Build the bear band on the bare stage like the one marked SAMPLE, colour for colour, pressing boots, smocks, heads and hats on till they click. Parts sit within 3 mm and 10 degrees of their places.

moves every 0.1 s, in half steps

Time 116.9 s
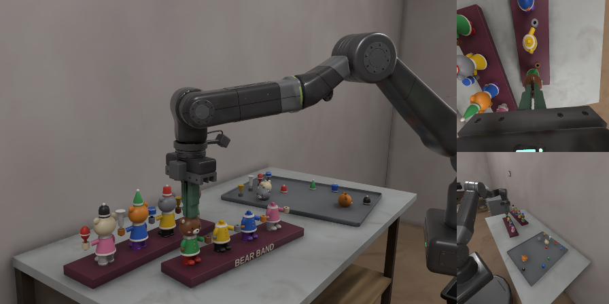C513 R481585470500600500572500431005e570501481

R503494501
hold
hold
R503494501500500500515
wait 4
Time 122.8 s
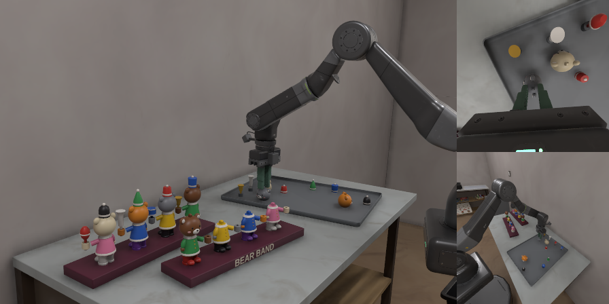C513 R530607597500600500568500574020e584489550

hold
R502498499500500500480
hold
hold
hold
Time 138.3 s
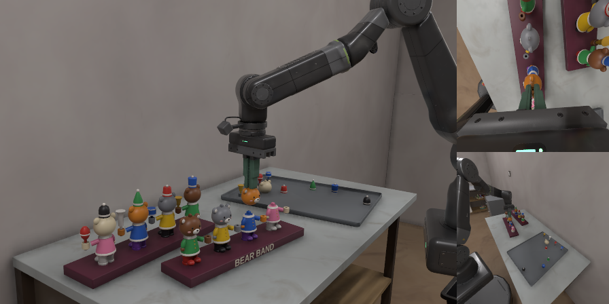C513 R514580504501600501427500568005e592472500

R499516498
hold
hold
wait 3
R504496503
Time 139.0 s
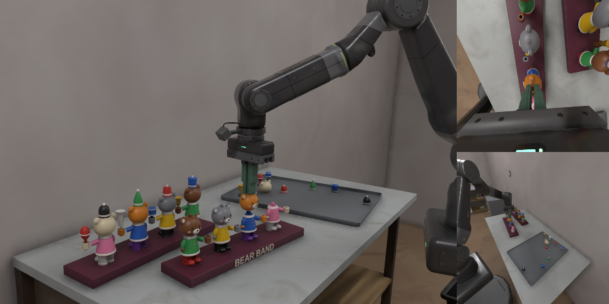C513 R514582504500600500427500569005e591473499

hold
R504498503
hold
hold
R503502501
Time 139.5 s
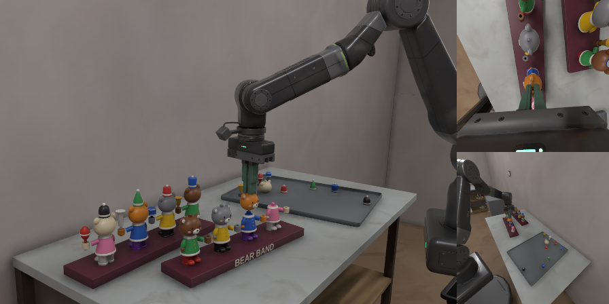C513 R514582504500600500427500569005e591472500

R504506503
R504508503
R503510501
R503510501
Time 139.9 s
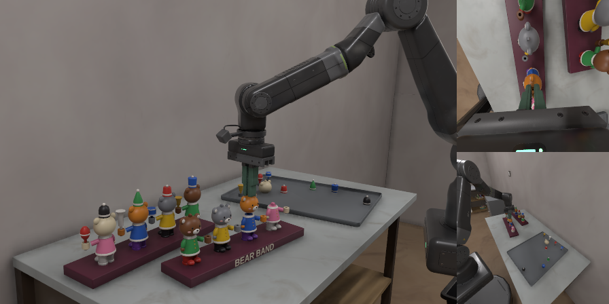C513 R514584504500600500427500569005e590473500

R503508501
R503504501
hold
hold
R503508501
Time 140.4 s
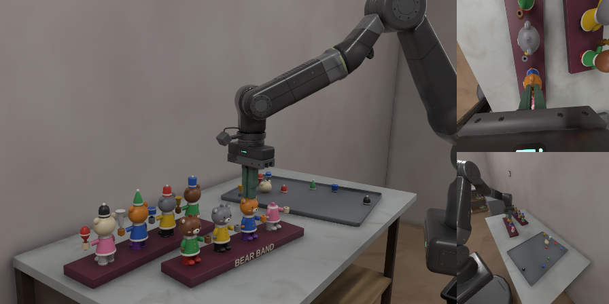C513 R514585505500600500427500569005e590473499

R503514501
R503518501
R503520501
R503522501
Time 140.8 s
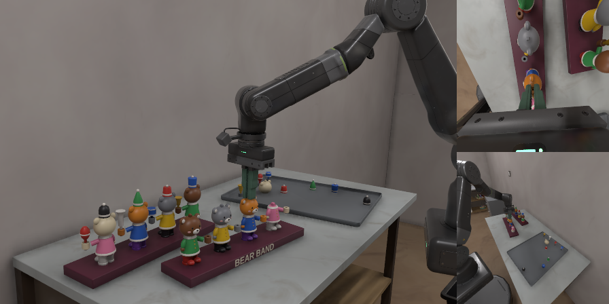C513 R514586504500600500427500569005e589474499

hold
hold
R504510500
R505500502
R504496503
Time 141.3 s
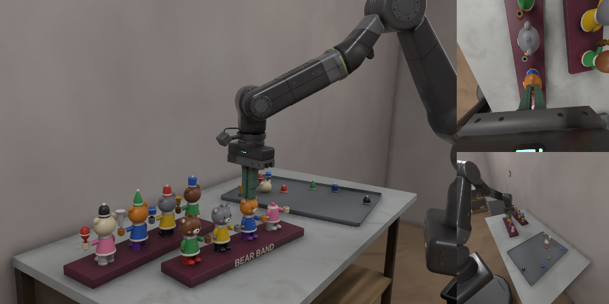C513 R514586504500600500427500569005e590474500

R503494501
hold
hold
R504494503500502500515
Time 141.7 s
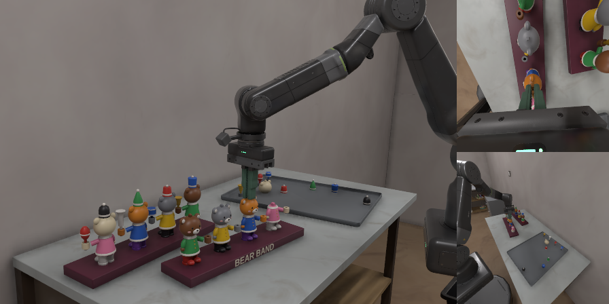C513 R514586504500600500427500569005e590474499

hold
R503494501
hold
hold
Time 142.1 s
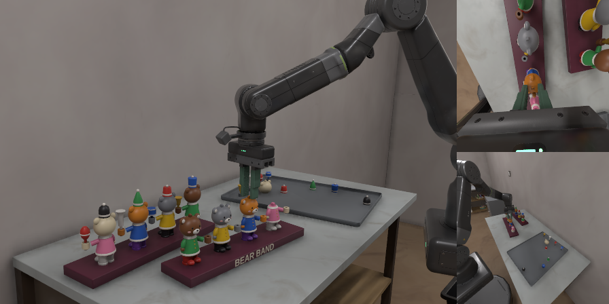C513 R514585505500600500428500569020e590473500

R503500501
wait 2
R503480507
R506464517
R511470550
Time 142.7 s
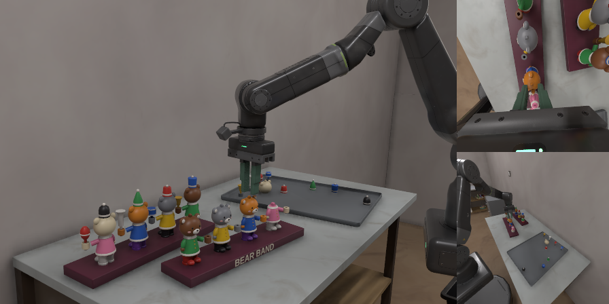C513 R514581506500600500428500569020e592472501

R516486583
R519502600
R520510601
R520514601
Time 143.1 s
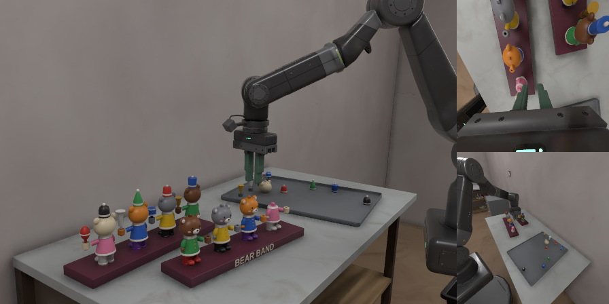C513 R518581526500600499428501569020e593471510

R517516600501498502500
R519516600
R520516601
R520518601
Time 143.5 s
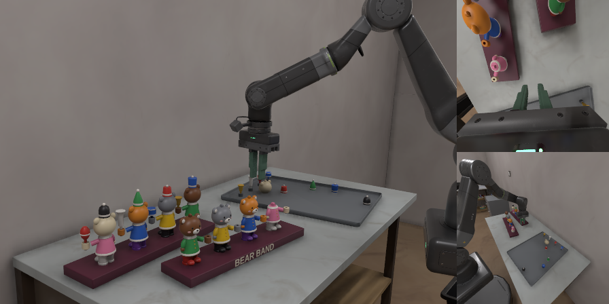C513 R522585549500600499427500569020e592472521

R517518600
R516514599
R519516600
R519516600
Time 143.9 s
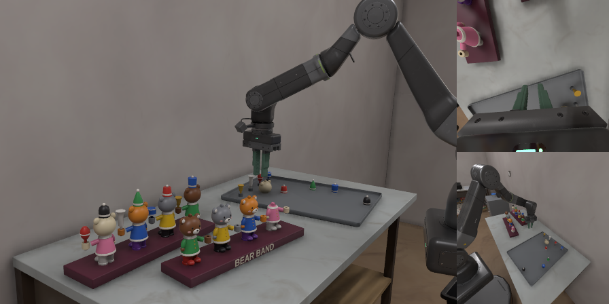C513 R525589571500600499427500569020e590476533

R519516600
R519514600
R518516598
R518516598
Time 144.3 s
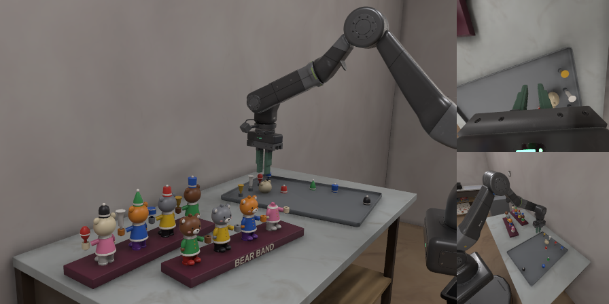C513 R529593594500600499427500569020e588482545

R518518598
R517520592
R515520577
R510522553
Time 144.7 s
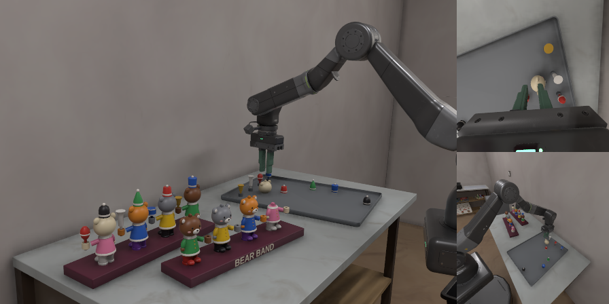C513 R532597614500600499427500569020e587490557

R507520528
R503512510
hold
hold
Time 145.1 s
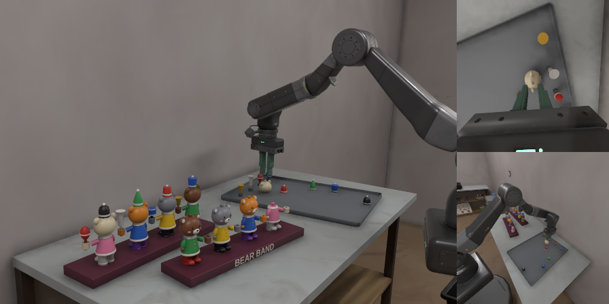C513 R533600618500600500427500569020e587493560

hold
hold
R500498496
R499498494
hold
